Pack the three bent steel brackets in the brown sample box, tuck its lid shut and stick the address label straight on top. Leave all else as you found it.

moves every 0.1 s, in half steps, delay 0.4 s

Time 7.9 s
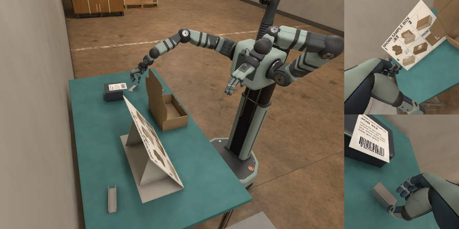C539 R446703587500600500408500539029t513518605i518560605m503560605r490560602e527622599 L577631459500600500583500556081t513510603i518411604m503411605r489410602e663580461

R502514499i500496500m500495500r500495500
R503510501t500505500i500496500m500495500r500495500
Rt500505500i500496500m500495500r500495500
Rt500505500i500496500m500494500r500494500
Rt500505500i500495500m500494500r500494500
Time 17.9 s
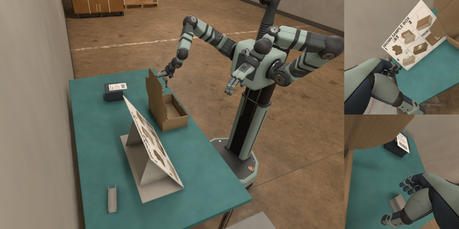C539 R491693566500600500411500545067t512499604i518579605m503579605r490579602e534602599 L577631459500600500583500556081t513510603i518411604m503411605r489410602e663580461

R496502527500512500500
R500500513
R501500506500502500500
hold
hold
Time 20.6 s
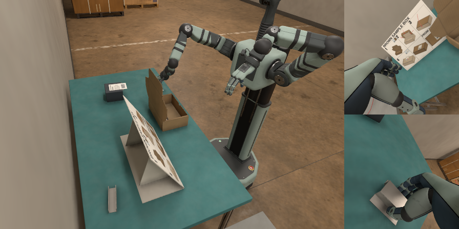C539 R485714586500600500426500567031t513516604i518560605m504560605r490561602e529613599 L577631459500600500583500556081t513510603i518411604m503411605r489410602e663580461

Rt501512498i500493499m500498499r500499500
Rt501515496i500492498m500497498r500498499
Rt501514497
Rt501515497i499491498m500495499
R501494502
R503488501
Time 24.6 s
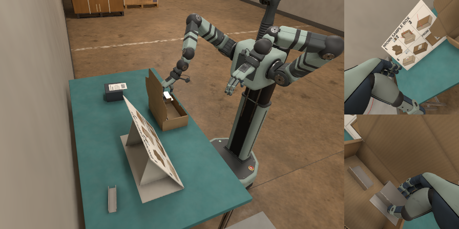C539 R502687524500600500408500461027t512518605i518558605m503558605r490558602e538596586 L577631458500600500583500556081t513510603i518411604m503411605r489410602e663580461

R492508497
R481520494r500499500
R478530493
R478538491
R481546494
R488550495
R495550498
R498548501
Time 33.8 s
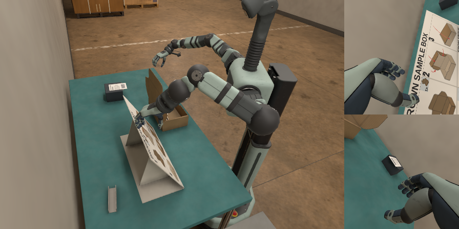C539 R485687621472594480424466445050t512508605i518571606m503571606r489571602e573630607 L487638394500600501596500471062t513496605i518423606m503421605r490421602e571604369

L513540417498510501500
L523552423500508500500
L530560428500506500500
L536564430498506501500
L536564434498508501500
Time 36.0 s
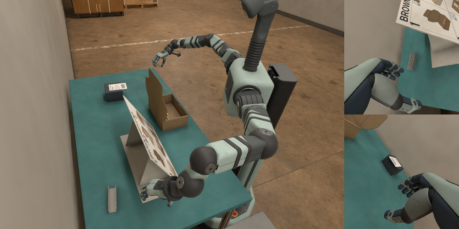C539 R485687621472594480424466445050t512508605i518571606m503571606r489571602e573630607 L497668344500600500589500454067t513500604i518421606m503421605r490421602e573619362

B524521501
L492508493 B533528501
B535529501
B530525501
B518516501
hold
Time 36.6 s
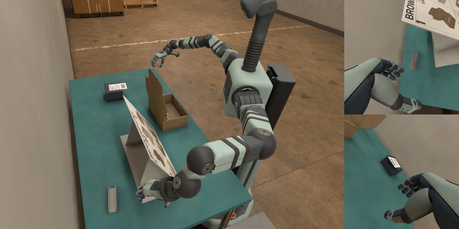C539 R478687616472594480424465446050t512508605i518571606m503571606r489571602e562630600 L491667340499600499589500455067t513500604i518421606m503421605r490421602e563619355

hold
hold
hold
hold
hold
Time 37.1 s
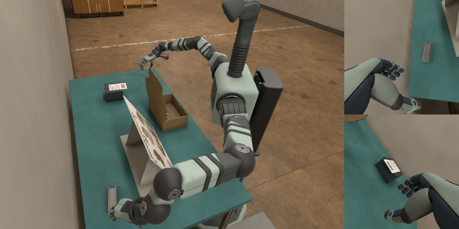C539 R465687606472594480424466445050t512508605i518571606m503571606r489571602e554630594 L478669329500600500589500455067t513500604i518421606m503421605r490421602e555619348

hold
hold
hold
hold
L489508510504494500500
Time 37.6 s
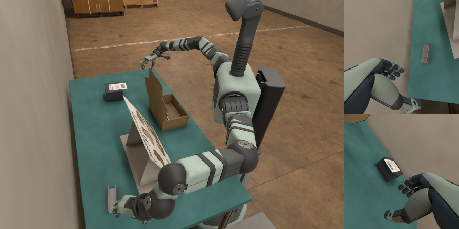C539 R465687607472594480424466445050t512508605i518571606m503571606r489571602e553630594 L478669330500600500589500455067t513500604i518421606m503421605r490421602e555619349

L481518519509486500500
L474526524512480498500e495534494
L470526529514478497500e491532496
L467532533517476498500e494528496
L463532537517474498500
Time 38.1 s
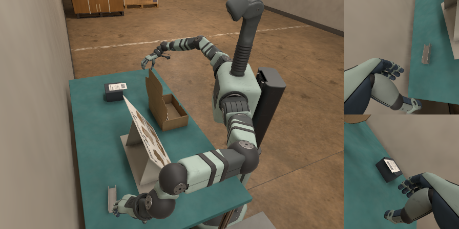C539 R466687607472594480424466445050t512508605i518571606m503571606r489571602e553630594 L477669332500600502591501458067t513500604i518421606m503421605r490421602e555621348

L462534540517472498500
L462536540518470500500
L465540541518472500500
L467542544517472498500
L470544547517472498500
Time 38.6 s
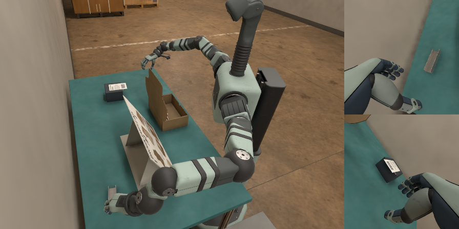C539 R466687607472594480424466445050t512508605i518571606m503571606r489571602e553630594 L469677340501599515597503477067t513500604i518421606m503421605r490421602e554627348

L473546548518472500500
L477540543515476499500
L481532537511482499500
L486522525507486501500
L492514515505490502500
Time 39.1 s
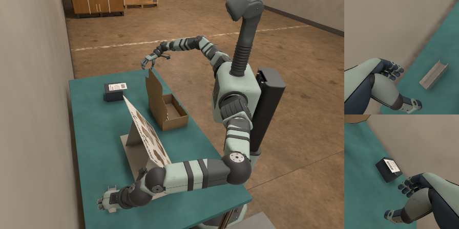C539 R466687607472594480424466445050t512508605i518571606m503571606r489571602e553630594 L459688353497595531600502504067t513500604i518421606m503421605r490421602e552630348

L499506507
hold
hold
hold
hold
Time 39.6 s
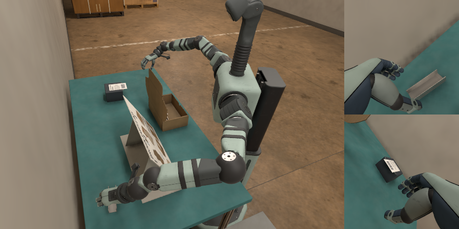C539 R465687607472594480424466445050t512508605i518571606m503571606r489571602e553630594 L453696362491591539598500521067t513500604i518421606m503421605r490421602e549631348

hold
hold
L503498496
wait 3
L496514506t500495500i500502499m500503500r500504500
L491530514t500493500i500503499m500505500r500505500
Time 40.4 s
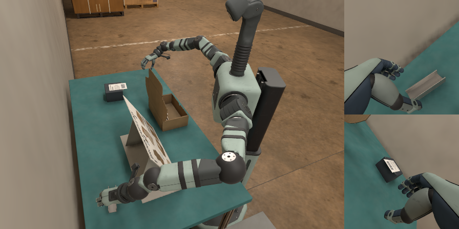C539 R466687607472594480424466445050t512508605i518571606m503571606r489571602e553630594 L453696362491591539598500521067t513500604i518421606m503421605r490421602e549631348

L488540515i500504500m500505500r500505500
L486544516500498500500t500494500i500506500m500505500r500505500
L489544517t500494500i500506500m500505500r500505500
L492542515t500495500i500505500m500505500r500505500
L495534512t500495500i500505500m500505500r500505500
L497526508t500496500i500505500m500505500r500505500
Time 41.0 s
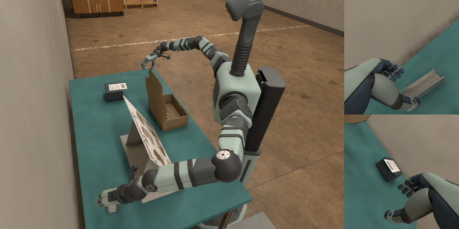C539 R466687607472594480424466445050t512508605i518571606m503571606r489571602e553630594 L452702364491591540598500521057t513495604i518424605m504425605r490425602e545630350

L500516504t500496500i500505500m500505500r500505500
L501508502t500497500i500505500m500505500r500505500
Lt500497500i500505500m500505500r500505500
Lt500497500i500505500m500505500r500505500
Lt500496500i500505500m500505500r500505500
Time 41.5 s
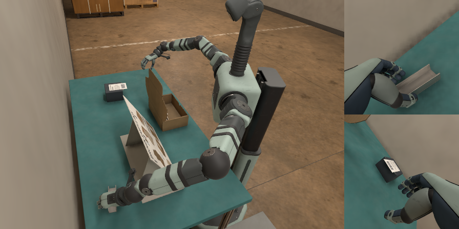C539 R465687607472594480424466445050t512508605i518571606m503571606r489571602e553630594 L449713368491591540598500522042t513487604i518432605m504433605r490433602e538632353

Lt500502500i500505500m500505500r500505500
Li500505500m500505500r500505500
Lt500499500i501500500m500501500r500501500
Lt500491499i500501500r500501500
Lt500484497i500504498m500500499r500502499
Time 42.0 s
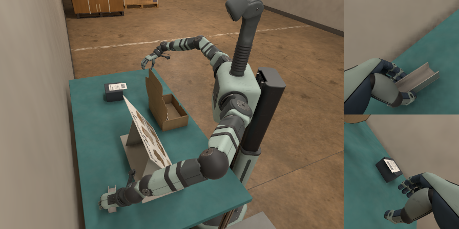C539 R466687607472594480424466445050t512508605i518571606m503571606r489571602e553630594 L449714368491591540598500522031t513483604i518440605m504440605r490440602e538632353

Lt501484497i499507498m500504498
Lt500487497m500505498
L502494499t500486497i500509498m500506498
L504488498i500508498
L504476495
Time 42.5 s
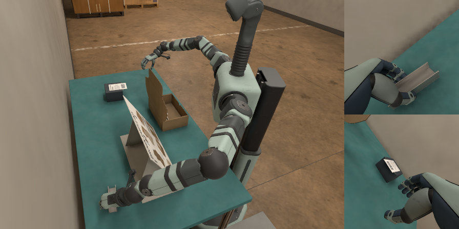C539 R466687607472594480424466445050t512508605i518571606m503571606r489571602e553630594 L449714368491591540598500522028t513483604i518442605m504442606r490443602e538632353

L509466491
L519454484500502500500
L529446474
L545444461500504500500
L559446454502506499500
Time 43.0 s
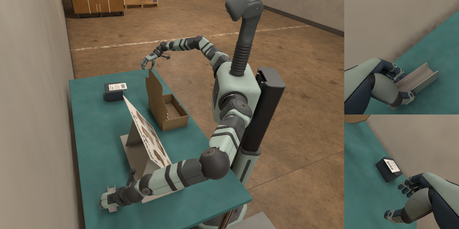C539 R465687607472594480424466445050t512508605i518571606m503571606r489571602e553630594 L449711368491591540598500522027t513483604i518443605m503443605r489443602e540631352

L569448446502508499500
L574448442500510500500
L578448442500510500500
L578448442502510499500
L570454448502510499500
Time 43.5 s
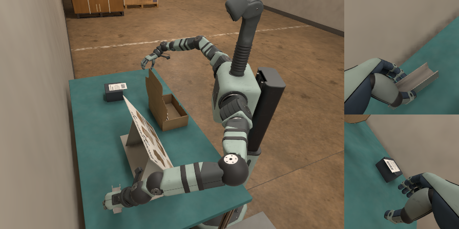C539 R466687607472594480424466445050t512508605i518571606m503571606r489571602e553630594 L460697358493591540598500518027t513483604i518443605m503443605r489443602e557636346

L559462456500508500500
L544470468e509488495
L530480480499504498500
L515490490
hold
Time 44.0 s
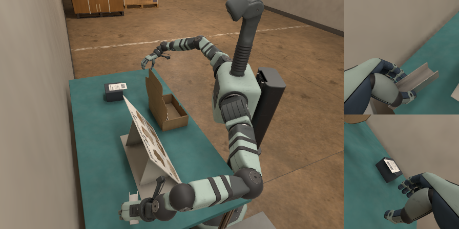C539 R466687607472594480424466445050t512508605i518571606m503571606r489571602e553630594 L477685343495591541599501511027t513483604i518443605m503443605r489443602e565645345

hold
hold
hold
L503496501 B497497504
B492490511
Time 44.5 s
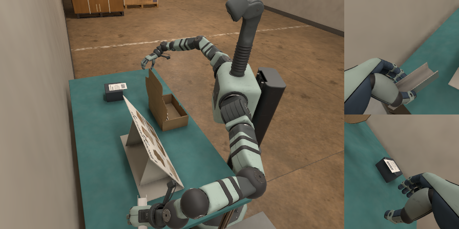C539 R466687607472594480424466445050t512508605i518571606m503571606r489571602e553630594 L483681338497591540600500508027t513483604i518443605m503443605r489443602e566644345

B486483518
B480476525
Lt499486497m500504499 B475470531
B470464538
B466459543
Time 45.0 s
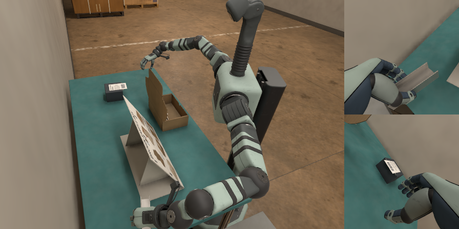C539 R464687606473594480425466443050t512508605i518571606m503571606r489571602e553630595 L488682337496591540600499510027t513483604i518443605m503443605r489443602e570644346

B463454548
B461450552
B459448554
B458446556
B458446556
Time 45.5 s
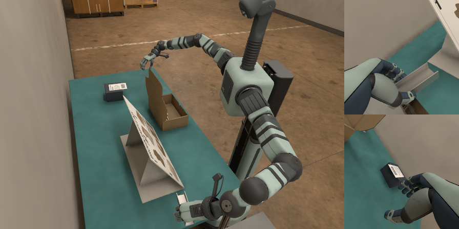C539 R464687606476594476433466434050t512508605i518571606m503571606r489571602e553630605 L524681343491591539597500523027t513483604i518443605m503443605r489443602e601644361

B458446556
B459448554
B461450552
B463454548
B466458544
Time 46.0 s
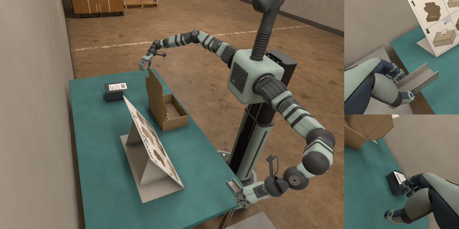C539 R462687604482594471450466420050t512508605i518571606m503571606r489571602e548630625 L581681362482592536589500545027t513483604i518443605m503443605r489443602e655643401

B470463539
B475469533
B480475527
B485482520
B490489512
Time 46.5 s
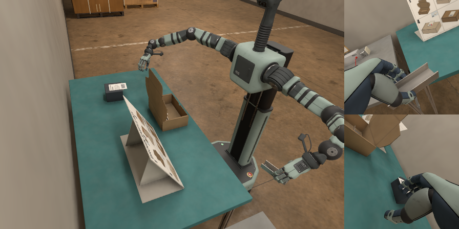C539 R461687603487594468465466413050t512508605i518571606m503571606r489571602e541630638 L621681386476592532580500560027t513483604i518443605m503443605r489443602e686643436

hold
hold
hold
hold
hold
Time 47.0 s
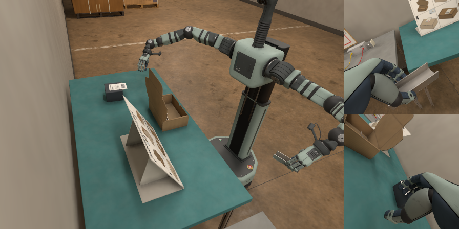C539 R460687602489594467471466411050t512508605i518571606m503571606r489571602e538630643 L634681396474592530576500565027t513483604i518443605m503443605r489443602e696643451

hold
hold
hold
hold
R504496494495506496500t501504500i500498500m500496500r500497500 L482498518500502500500
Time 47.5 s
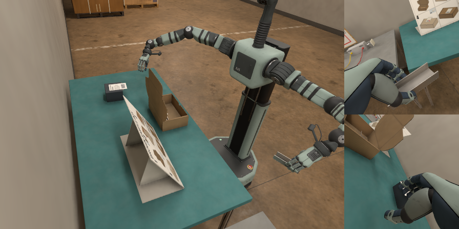C539 R460687602489594468471466411050t512508605i518571606m503571606r489571602e539630643 L634681395474592531576500565027t513483604i518443605m503443605r489443602e696644450

R507494487491512491500t501505500i500496500m500495500r500495500 L461496538
R509494482488518486500t500505500i500496500m500495500r500495500 L442496553500504500500
R509492478485522483500t500504500i500496500m500496500r500496500 L432496560500504500500
R510492475484522481500t500502500i500499500m500499500 L424498566500504500500
R510490472484524481500t500507499i500496499m500497499 L421498570500506500500
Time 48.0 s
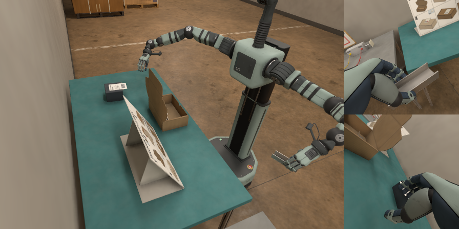C539 R460687600490593466468464412047t512510605i518570606m503569606r489569602e539630643 L631681398474592531576500565027t513483604i518443605m503443605r489443602e697644451

R510490472482524482500t500501500i500498500m500499500r500499500 L421496570500506500500
R512492471481524481500t500504500i500496500m500498500 L421496570500506500500
R510492472483524480500t500498500i500499500m501500500 L421496570
R512490471484524481500 L419496569500504500500
R512490471482526482500t500498500i500501500m500501500 L420496568500506500500
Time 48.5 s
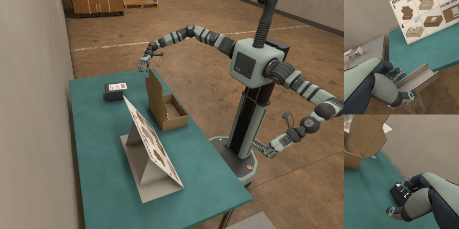C539 R463684592497588452442460429034t513517604i518564605m503564605r489565602e543629648 L609680417476592532580500561027t513483604i518443605m503443605r489443602e696645450

R510490472482526482500 L420496568499506503500
R510492472484524481500 L420496568499506503500
R512492471484524481500 L420496568
R512492471481524481500 L420496568500504500500
R512492471481524481500 L419496569500506500500
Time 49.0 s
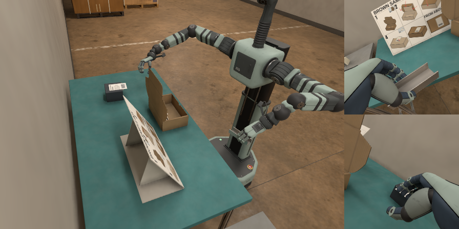C539 R465682583499579439421462452036t513515604i518563605m503564605r489564602e546631652 L586680437478592533582500557027t513483604i518443605m503443605r489443602e686632445

R512492471484524481500 L419496571499506503500
R514490470484524481500 L420494568499506503500
R514490470482524482500 L420494568500506500500
R514492470484524481500 L420494568500506500500
R514492470484524481500 L421496570e399484523
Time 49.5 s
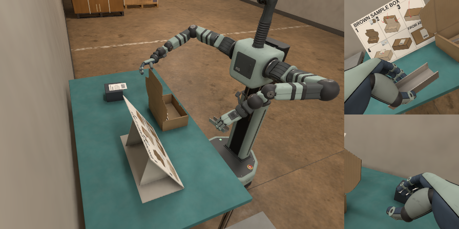C539 R467680575497569428407471476036t513515604i518563605m503564605r489564602e547632654 L566680455479592534585499553027t513483604i518443605m503443605r489443602e667618442

R514490470484524481500 L421496570499504503500
R514492470484524481500 L420496568501506502500
R514490470482524482500 L420494568501506502500
R513490473485522483500 L423496569
R512492476488518486500 L426500570498506501500
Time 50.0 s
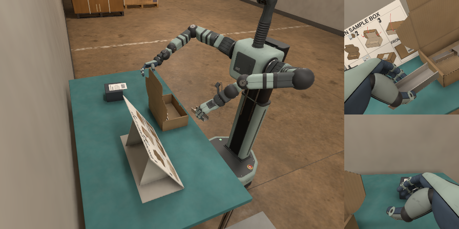C539 R470678566490556418401488504036t513515604i518563605m503564605r489564602e546631653 L542679476481592535588500548027t513483604i518443605m503443605r489443602e634608448

R509494482491512491500 L430508570498506501500
R508496489495508494500 L439520570501506502500
L452528565501506502500e439532543
R504496498 L467530553e452534534
L481524537500504500500e466526526
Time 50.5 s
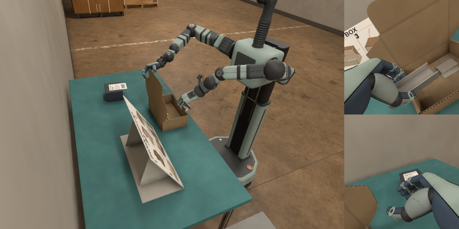C539 R472676560482548414403503522036t513515604i518563605m503564605r489564602e544629650 L523679494483592536590500543027t513483604i518443605m503443605r489443602e615607460

L490516523
L498508510
hold
L504498500
L504498500501500502500
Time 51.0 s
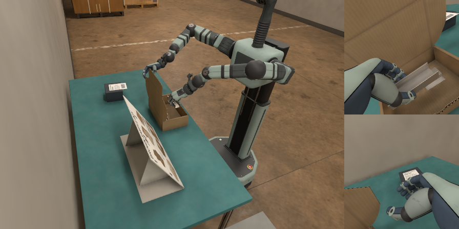C539 R472676559481547414403506525036t513515604i518563605m503564605r489564602e543628649 L512687509485591537592499539027t513483604i518443605m503443605r489443602e601613471

hold
hold
L501512502
L501530506
L499546507
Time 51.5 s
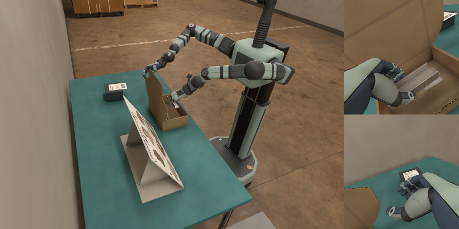C539 R472676559481547414403506525036t513515604i518563605m503564605r489564602e543628649 L512688510484591538592500539027t513483604i518443605m503443605r489443602e600614472

L500554504
L502556504
L504556503498502501500
L503552501
L503544501
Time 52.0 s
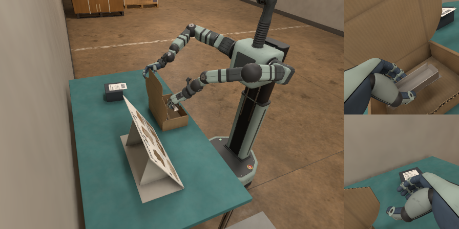C539 R472676559481547414403506525036t513515604i518563605m503564605r489564602e543628649 L511697511484591538592500539027t513483604i518443605m503443605r489443602e597620473

L504534500
L504522498
L504512498
L502506499
hold
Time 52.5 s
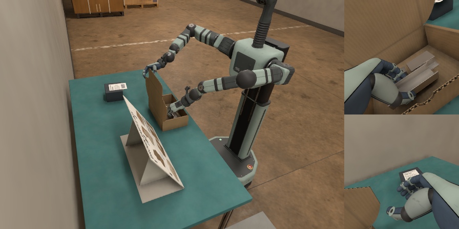C539 R472676559481547414403506525036t513515604i518563605m503564605r489564602e543628649 L511711512484592537592500538027t513483604i518443605m503443605r489443602e594628474

hold
hold
L504502500t500492499i500504500m500502500r500501500
L504504500t499500500i500501500m500501500r500501500
Lt500501500i500499500m500499500r500499500
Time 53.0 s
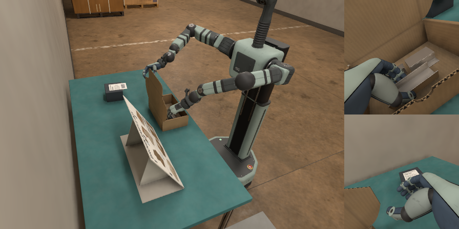C539 R472676559481547414403506525036t513515604i518563605m503564605r489564602e543628649 L511713511484591537592500538027t513483604i518443605m503443605r489443602e594630474

hold
L503500501t500501500i500499500m500498500r500498500
L502494499i500499500r500498500
L502482499t500505500i500495500m500494500r500494500
L504470498t500506500i500492500m500491500r500491500
L504454500t500504500
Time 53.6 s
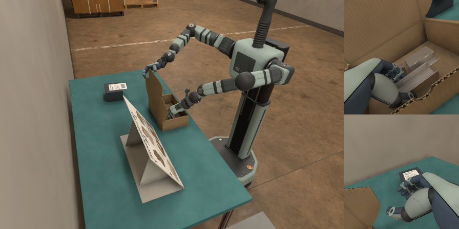C539 R472676559481547414403506525036t513515604i518563605m503564605r489564602e543628649 L511713512484591537592500538031t513485604i518441605m503442605r489442602e594630474

L504438498t500501500i500496500m500496500
L504426491503498501500t500499500r500498500e516464487
L509422482506494504500i500499500
R504498498 L512428462508490507500
L513436446512486510500
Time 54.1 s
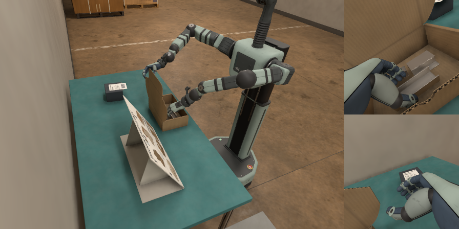C539 R472676559481547414403506524036t513515604i518563605m503564605r489564602e543628649 L511707512484591537592500538043t512490605i518434605m503433605r489434602e595626474

L517448428517480511500
L519458418519478515500
L518468417520476517500
L516476422522476516500
L512482427522476516500
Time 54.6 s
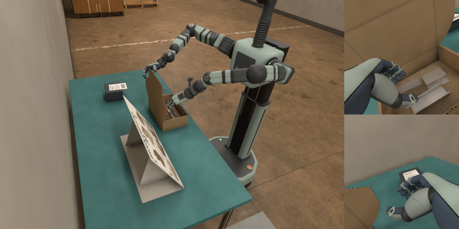C539 R472676559481547414403506524036t513515604i518563605m503564605r489564602e543628649 L513688504477588541589502545044t512489604i518433605m503432605r489432602e603616466

L509486430520476517500
L506490434520474517500
L505494436520476517500e530536475
L504494437521476519500
L503494440520476517500
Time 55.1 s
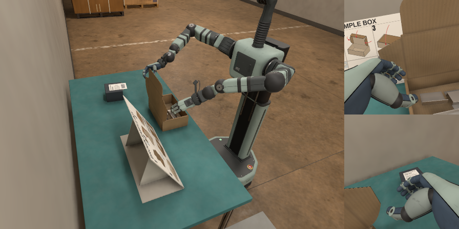C539 R472676559481547414403506524036t513515604i518563605m503564605r489564602e543628649 L515680482455574550576503565044t512489604i518433605m503432605r489432602e618618453

L504494446518478513500
L504496455515482512500
L503498467512486510500
L502496481507492505500
L503496492504496503500
